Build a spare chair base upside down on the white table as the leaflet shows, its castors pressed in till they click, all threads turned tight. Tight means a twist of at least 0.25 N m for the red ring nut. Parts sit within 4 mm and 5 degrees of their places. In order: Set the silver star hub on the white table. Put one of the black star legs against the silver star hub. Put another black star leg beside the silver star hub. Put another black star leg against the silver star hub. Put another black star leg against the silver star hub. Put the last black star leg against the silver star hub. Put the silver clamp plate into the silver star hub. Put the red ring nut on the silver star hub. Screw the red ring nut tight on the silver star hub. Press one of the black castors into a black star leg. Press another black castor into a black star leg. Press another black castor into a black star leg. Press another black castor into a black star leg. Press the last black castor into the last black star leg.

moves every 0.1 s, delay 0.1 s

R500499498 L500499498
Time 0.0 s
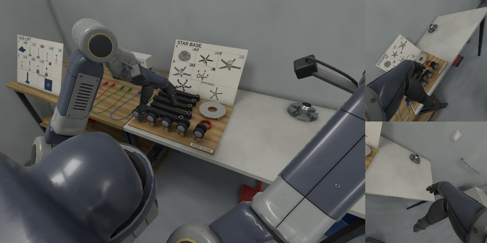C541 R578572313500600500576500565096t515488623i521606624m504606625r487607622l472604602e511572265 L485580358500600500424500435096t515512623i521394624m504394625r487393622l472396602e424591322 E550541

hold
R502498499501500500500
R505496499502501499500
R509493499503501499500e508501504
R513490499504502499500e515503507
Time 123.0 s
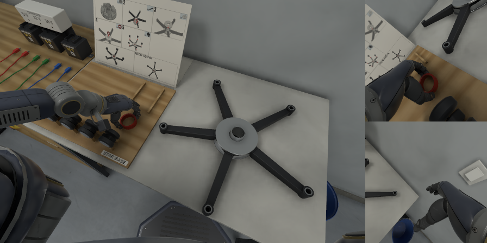C558 R625567326500600500515500599096t515488623i521606624m504606625r487607622l472604602e631567244 L453639338499600500431500427051t514487625i524421625m506421625r490459557l478459551e381552276 E509558

L505472499500497500500
L512468501500494500500
L524468505500490500500
L536470511500485500500e513498533
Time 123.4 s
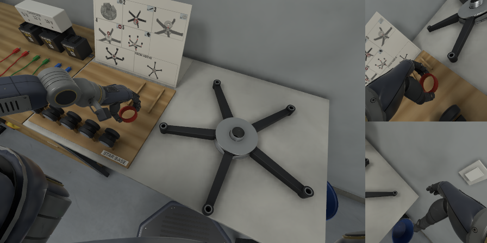C558 R625567326500600500515500599096t515488623i521606624m504606625r487607622l472604602e631568244 L457626339499600500436499423051t514487625i524421625m506421625r490457556l478458551e382545275 E509558

L548475517500479500500e521514553
L557482520500475500500e538517571
L561489514501474500500e553512575
L561495503501474500500e567509569
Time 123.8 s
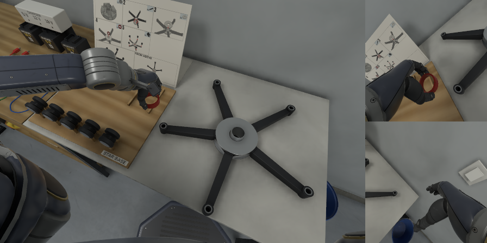C558 R625567326500600500515500599096t515488623i521606624m504606625r487607622l472604602e632567243 L479617346499600500464499407051t514487625i524421625m506421625r490457556l478458551e392548297 E509558

L558499489500475499500e574506557
L553501477500477500500e577507545
L546502471501479500500e577506532
L540504470500483500500e571502520
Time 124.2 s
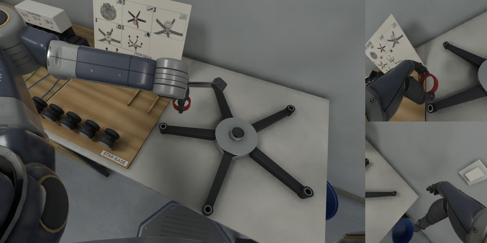C558 R624567325500600500515500599096t515488623i521606624m504606625r487607622l472604602e631568243 L504616341500600500500500400051t514487625i524421625m506421625r490457556l478458551e423551322 E509558

L533506475500488500500e558503511
L527508480500493500500e546507505
L519510487500496500500
L512511493
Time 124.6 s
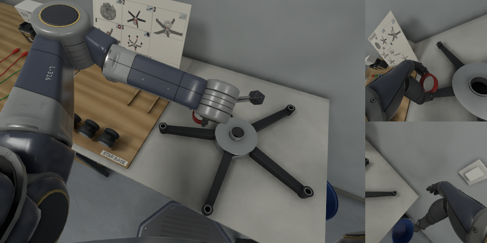C558 R624567325500600500515500599096t515488623i521606624m504606625r487607622l472604602e631567243 L518619331499600500516500401051t514487625i524421625m506421625r490457556l478458551e448553329 E509558

L505508497
hold
hold
hold
B500500496
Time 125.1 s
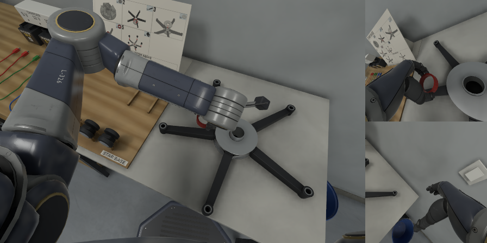C558 R624566325500600500515500599096t515488623i521606624m504606625r487607622l472604602e631567243 L521622330499600500517500401051t514487625i524421625m506421625r490457556l478458551e453555329 E509558

B500500484
B500500466
B501500451
B501500443
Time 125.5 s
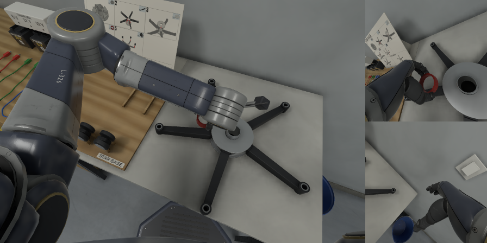C558 R624566325500600500515500599096t515488623i521606624m504606625r487607622l472604602e631567243 L521622330500600500517500401051t514487625i524421625m506421625r490457556l478458551e454555329 E509558

B501500442
B500500449
B500500462
B500500479
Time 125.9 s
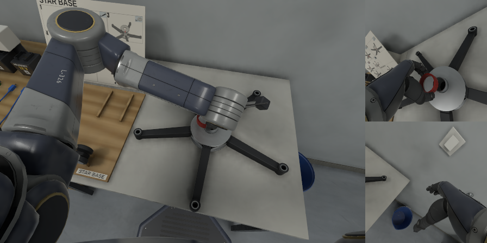C558 R624567325500600500515500599096t515488623i521606624m504606625r487607622l472604602e631567243 L520622330499600500517500401051t514487625i524421625m506421625r490457556l478458551e453555329 E509558

hold
hold
hold
hold
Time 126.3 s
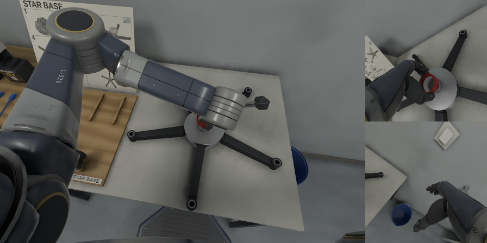C558 R624567326500600500515500599096t515488623i521606624m504606625r487607622l472604602e631567243 L520622330500600500517500401051t514487625i524421625m506421625r490457556l478458551e453555329 E509558

hold
R499499499 L500501499
L501503499500501500500
L500504500
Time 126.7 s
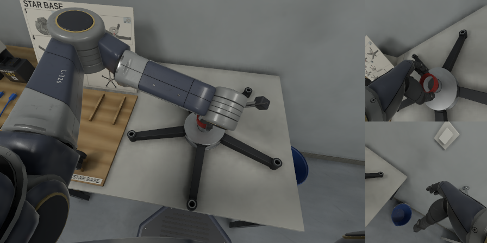C558 R624567325500600500515500599096t515488623i521606624m504606625r487607622l472604602e631567243 L521622330500600500517500401051t514487625i524421625m506421625r490457556l478458551e453555329 E509558

L499504500
L499505499
L499505499
L499506499
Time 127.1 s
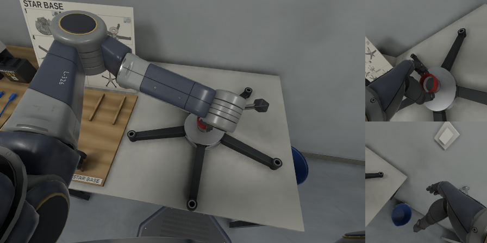C558 R624567326500600500515500599096t515488623i521606624m504606625r487607622l472604602e631567243 L521624330499600500516500401051t514487625i524421625m506421625r490457556l478458551e454557329 E509558

L499507499500500499500
L499508499
L499507499
L499507500
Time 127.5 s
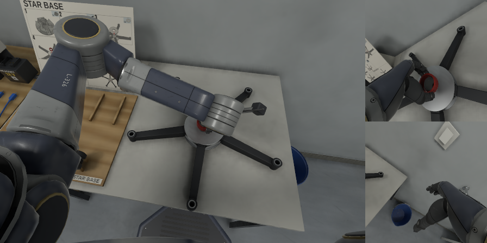C558 R624567326500600500515500599096t515488623i521606624m504606625r487607622l472604602e631567243 L521628330500600500516500401051t514487625i524421625m506421625r490457556l478458551e454559329 E509558

L499507499
hold
Lt506456486
L499502499
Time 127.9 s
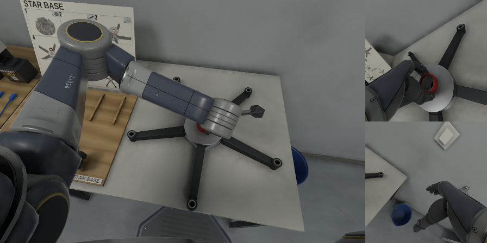C558 R624567326500600500515500599096t515488623i521606624m504606625r487607622l472604602e631567244 L521630330500600500516500401051t514487625i524421625m506421625r490457556l478458551e454560329 E509558

hold
L499502499500501500500
L499503499500508500500e495496500
L499503499500518500500
L499503499500533500500e469488499
L499503499500547500500e457483495
